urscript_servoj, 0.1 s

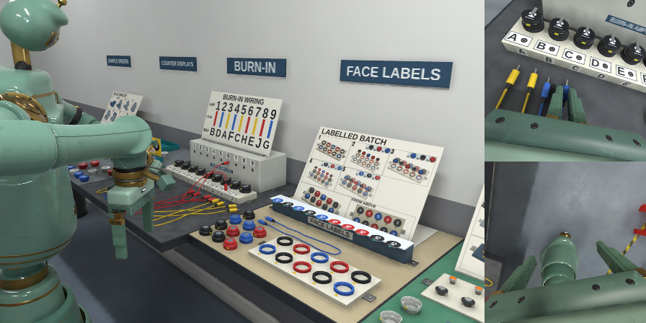R joints 60 98 -58 143 -122 98 -132, 284 -369 157, -1 0 -100, -54 -84 0, 110. L joints 40 70 -66 116 31 -75 114, 486 413 19, 64 31 -70, 43 -90 0, 11. Torso joints 304. Base. Camera 228 -1131 528, 34 90 -28, 93 -36 -1
servoj([1.0461, 1.7188, -1.0206, 2.4892, -2.1241, 1.7160, -2.3014]) # right
rq_move(0) # right
servoj([0.7061, 1.2276, -1.1534, 2.0225, 0.5452, -1.3156, 1.9835]) # left
rq_move(230) # left
set_torso([0.304])
set_base([0.000, 0.000, 0.0000])

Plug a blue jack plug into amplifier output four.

servoj([1.0460, 1.7186, -1.0206, 2.4880, -2.1241, 1.7160, -2.3023]) # right
servoj([0.7618, 1.2584, -1.1084, 2.0763, 0.6689, -1.3772, 1.9341]) # left
rq_move(255) # left
set_base([0.000, 0.000, 0.0001])
